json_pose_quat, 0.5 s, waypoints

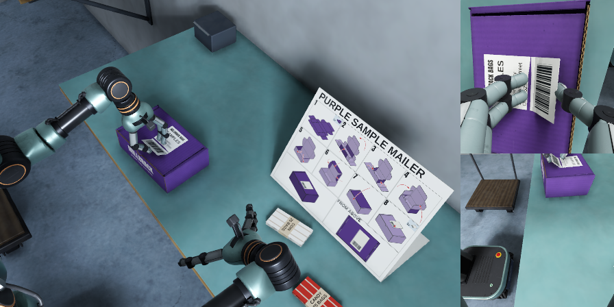R 522 -143 156, -4 83 -56, 100 6 1, 126, tips 0 -102 126, 12 101 130, -12 102 129. L 579 230 99, 26 -19 -95, -97 -9 -25, 28, tips 0 26 145, 12 -19 146, -12 -19 147. Base. Camera 198 -635 1150, 38 51 -77, 80 -60 0
{"right": {"position": [0.522, -0.143, 0.156], "rotation": [0.338, -0.606, -0.643, -0.323], "gripper": 0.126, "thumb": [0.000, -0.102, 0.126], "index": [0.012, 0.101, 0.130], "middle": [-0.012, 0.102, 0.129]}, "left": {"position": [0.579, 0.230, 0.099], "rotation": [0.020, -0.719, 0.676, -0.161], "gripper": 0.028, "thumb": [0.000, 0.026, 0.145], "index": [0.012, -0.019, 0.146], "middle": [-0.012, -0.019, 0.147]}, "base": [0.000, 0.000, 0.000]}

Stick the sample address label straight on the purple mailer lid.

{"right": {"position": [0.522, -0.143, 0.157], "rotation": [0.339, -0.606, -0.643, -0.322], "index": [0.012, 0.102, 0.129]}, "left": {"position": [0.581, 0.230, 0.092], "rotation": [-0.091, -0.735, 0.669, -0.058], "gripper": 0.031, "thumb": [0.000, 0.027, 0.145], "index": [0.012, -0.020, 0.146], "middle": [-0.012, -0.020, 0.146]}}
